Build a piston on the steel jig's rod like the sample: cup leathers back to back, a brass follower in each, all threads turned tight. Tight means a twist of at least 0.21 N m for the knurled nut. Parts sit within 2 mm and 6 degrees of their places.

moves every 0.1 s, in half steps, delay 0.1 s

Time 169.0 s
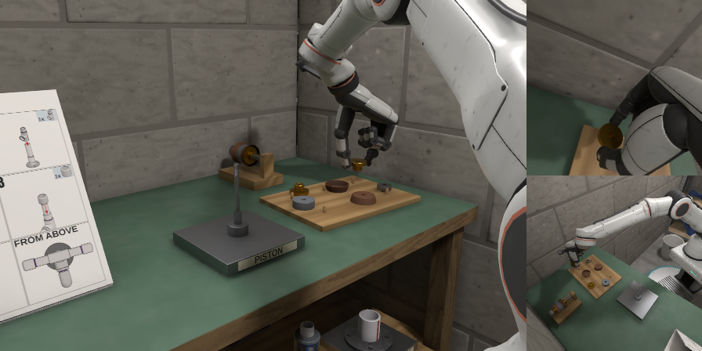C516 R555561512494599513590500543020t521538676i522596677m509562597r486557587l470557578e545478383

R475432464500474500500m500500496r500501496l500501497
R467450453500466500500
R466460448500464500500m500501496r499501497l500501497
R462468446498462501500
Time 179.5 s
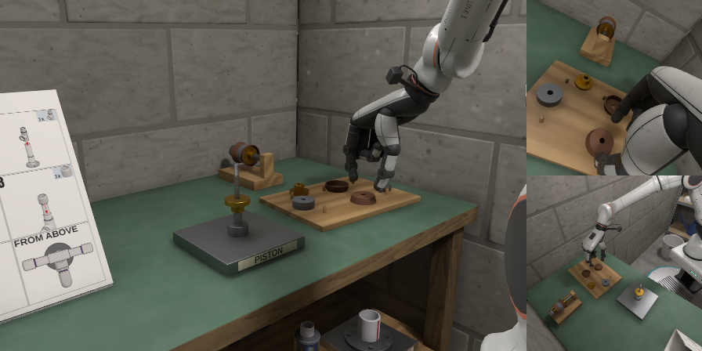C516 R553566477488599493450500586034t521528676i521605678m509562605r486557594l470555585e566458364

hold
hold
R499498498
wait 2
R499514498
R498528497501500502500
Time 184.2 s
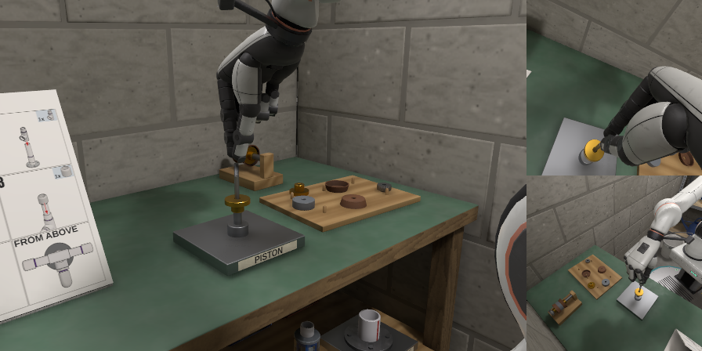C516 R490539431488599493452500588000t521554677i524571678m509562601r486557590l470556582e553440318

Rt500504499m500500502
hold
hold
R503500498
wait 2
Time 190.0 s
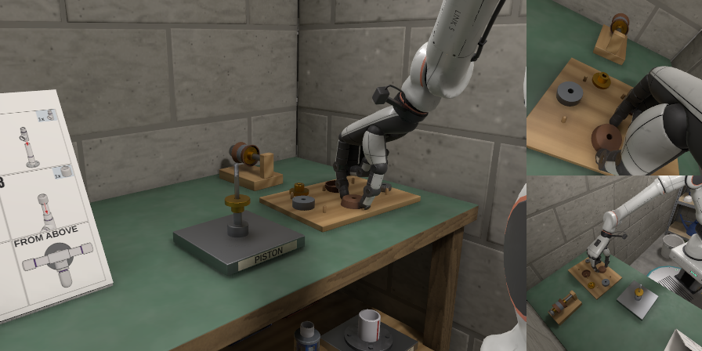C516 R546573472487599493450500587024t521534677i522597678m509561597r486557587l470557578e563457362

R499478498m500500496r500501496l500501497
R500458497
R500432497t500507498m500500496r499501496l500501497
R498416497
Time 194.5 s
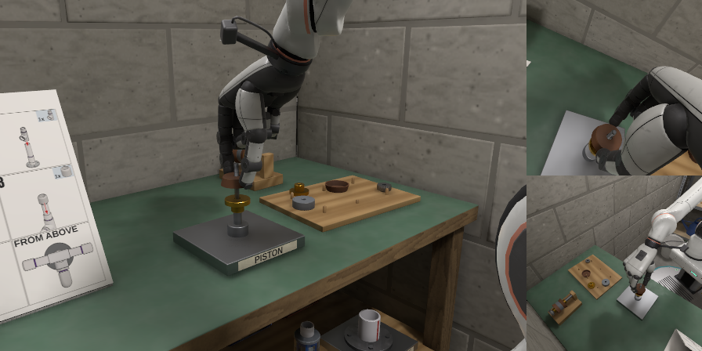C516 R490552431488599493452500588025t521534676i522596678m509564589r486560579l469559572e551440323

R502538499
R502528499t501505499i500495499
R502514499t500502500i500498500
Rt500499500i500501500
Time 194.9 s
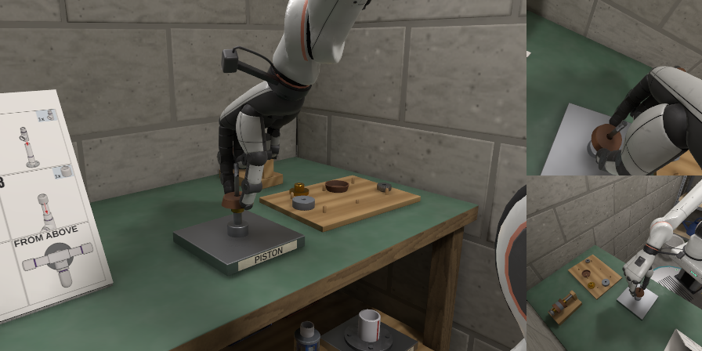C516 R491558431488599493452500588025t521534676i521596678m509564589r486560579l469559572e550441326

R502500499t500499500
Rt500498500i501502500
Rt500498500i500502500
Rt500495500i500507500m500499502r500499502l500499502
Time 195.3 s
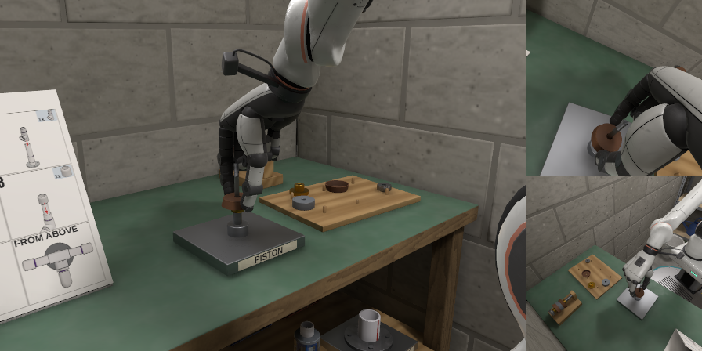C516 R491558431488599493452500588029t521531677i522599678m509564589r486560579l469559572e550441326

Rt500494500i500508500m500499508r500496504
Rt500496500i500506500m500499508r500498509l501497507
Rt500499500m499500509r500499506l501499504
R502496499i499500500m499500508r500500504l501498507
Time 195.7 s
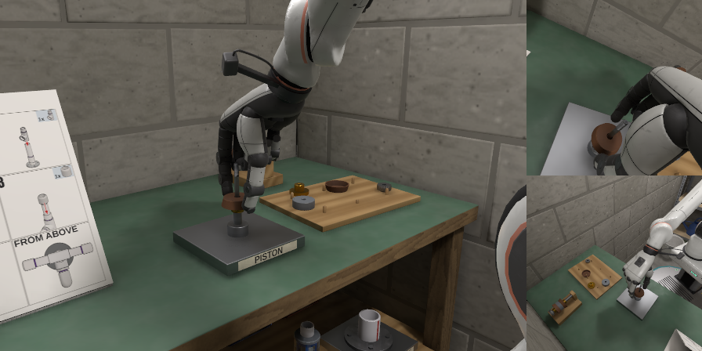C516 R491558431488599493452500588037t521526677i522607678m509562598r486557587l469557578e550441326

R502478499m500500507r500500503l501499506
R502454499m500500503
R502426499m500500502r500500503
R503412500t500502500i500497500r500500504l500500502
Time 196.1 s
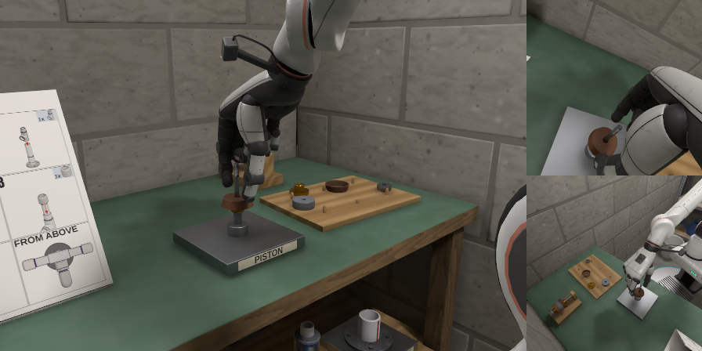C516 R491550431488599494452500588037t521527677i521607678m509562604r486557590l470556584e551440322

R514414517500488500500t500503500l500500501
R530432535500474500500t501507499i501493499m500500497r500500499l501500498
R544460552498466501500t500501500i500498500m500500501r500500501l501500500
R552486564498462501500t500503499i500495499m499500500r499500500l501500500
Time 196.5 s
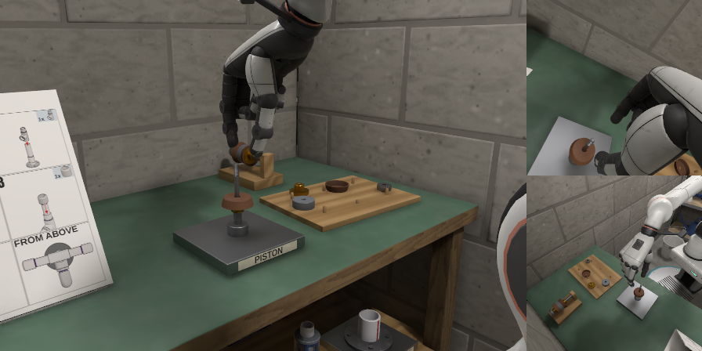C516 R496535438489599492439500579029t522531676i522602678m509562603r486557592l470556583e552441324

R556508569498464501500t500499500i500501500m500500502r500500502
R556518569500464500500r500500501
R556524566500464500500
R554528562500464500500
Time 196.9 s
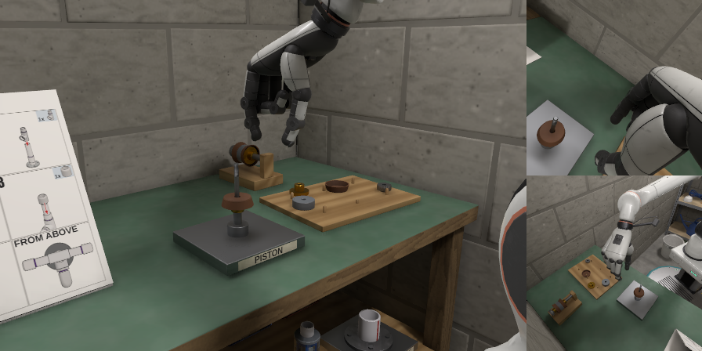C516 R508538452492599489419500559030t522531676i522603678m509562605r486557594l470556584e552447345

R551534559501466502500
R549540559501466502500
R544552552500466500500
R536562541500466500500
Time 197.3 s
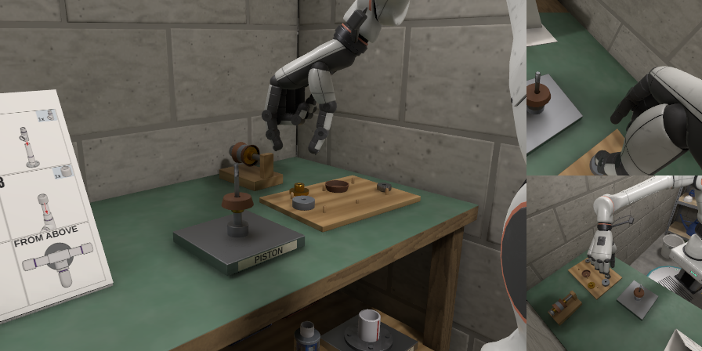C516 R518547465495599487407500536030t522531676i522603678m509562605r486557594l470556584e555459366

R523570525500476500500
R510570510
R503560500
R500550497
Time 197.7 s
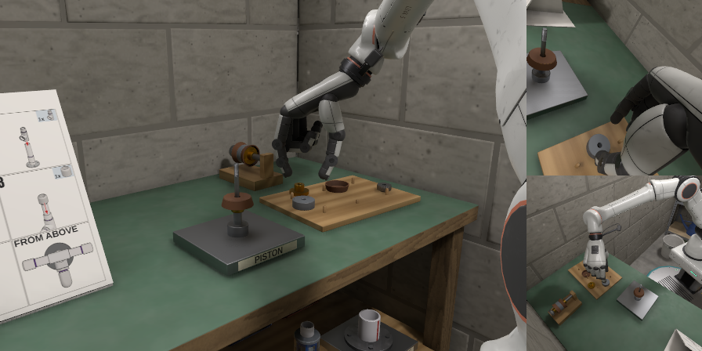C516 R522561469496599486403500525030t522531676i522603678m509562605r486557594l470556584e557467375

R500530500
hold
hold
hold
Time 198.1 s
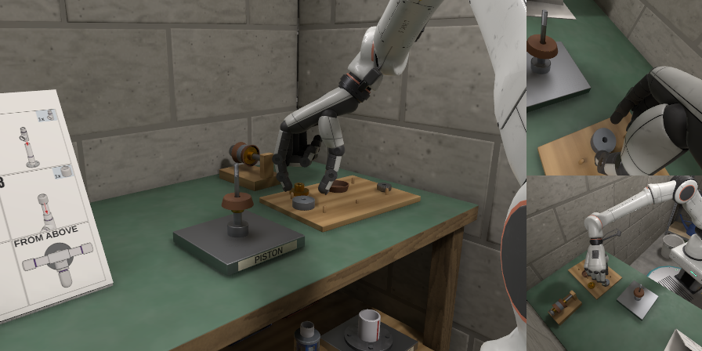C516 R522566469496599486403500526030t522531676i522603678m509562605r486557594l470556584e557469376

R500498497
hold
R499504498
R497516500
R496528501
R497530500
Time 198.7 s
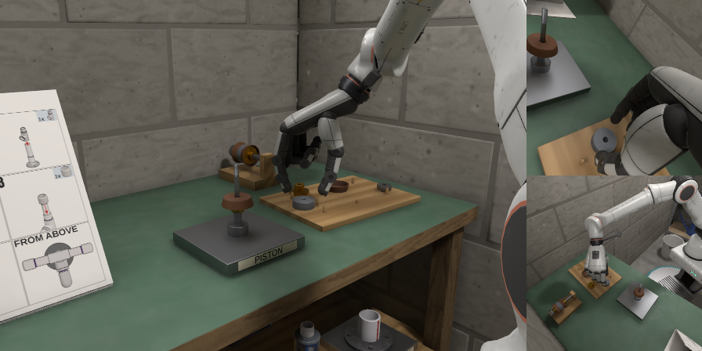C516 R521569469496599486403500526030t522531676i522603678m509562605r486557594l470556584e556470377

R500524500502500499500t500503500i500496500
R500512500
Rt499503500i499496500
Rt499503500i499496500
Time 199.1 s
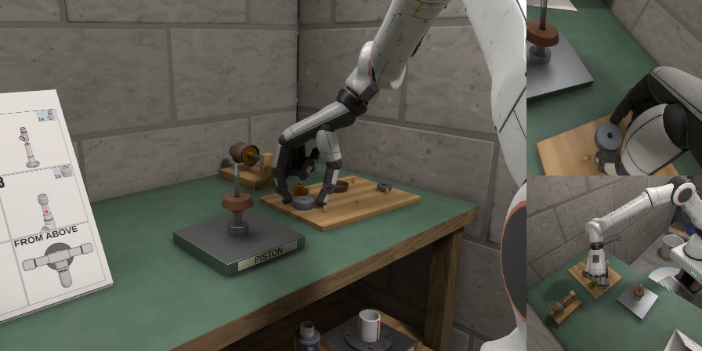C516 R521573469497599487403500526026t522533676i522600678m509562605r486557594l470556584e556471378

R500498497i500496500
Rt500503501i500495500
Rt500501500i500497499r500500499
Rt501505499i501494499m500500497r500501497l500500498
Rt501509498i501491498m500500495r500500496l500500496
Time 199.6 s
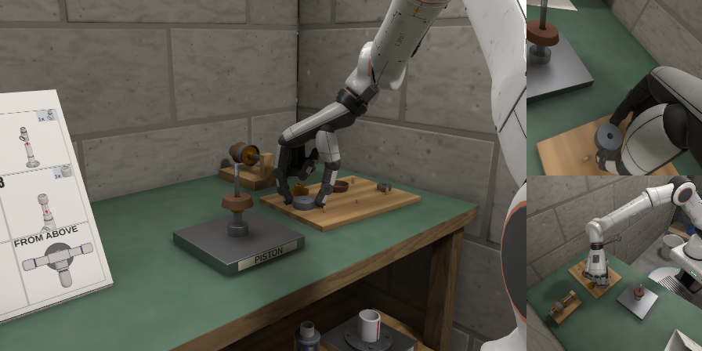C516 R521573469497599487403500526024t521534677i521598678m509562605r486557594l470556584e556471378

R500490497r500500496l501500496
R500468497t501510498i501490498m500500495r500500496l501501496
R500442500500502500500m500500496r500500496l501501496
R500422500500508500500m500500496r500501496
